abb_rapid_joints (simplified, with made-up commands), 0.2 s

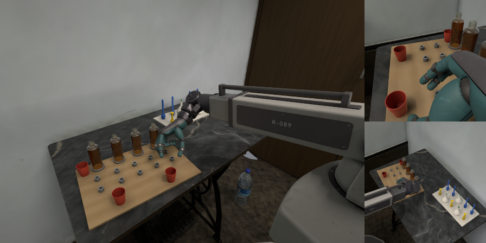R joints -14 79 68 52 -88 -46, 481 286 79, -61 24 -76, 37 93 -1, 50, tips 15 15 122, 24 80 123, 6 80 123, -9 31 78, -18 32 70. Torso joints 561. Base. Camera -5 488 499, 78 -40 -48, -45 -89 1
MoveAbsJ [-13.9,79.5,68.0,52.4,-88.0,-46.1], v10, fine, tool0;
g_MoveTo 50.0;
Set_thumb [15.1,15.0,121.9];
Set_index [23.8,80.2,123.0];
Set_middle [6.3,79.8,122.6];
Set_ring [-9.0,31.5,78.0];
Set_little [-18.5,31.9,70.0];
Set_torso [561.0];
Set_base [0.0,0.0,0.0];

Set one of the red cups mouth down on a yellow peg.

MoveAbsJ [-14.8,79.0,66.4,53.2,-87.7,-46.2], v60, fine, tool0;
g_MoveTo 49.9;
Set_thumb [15.3,14.8,121.7];
Set_index [23.7,80.5,123.0];
Set_middle [6.3,79.9,122.5];
Set_ring [-9.1,31.4,77.5];
Set_little [-17.8,32.4,70.4];
Set_base [-0.1,0.0,0.0];
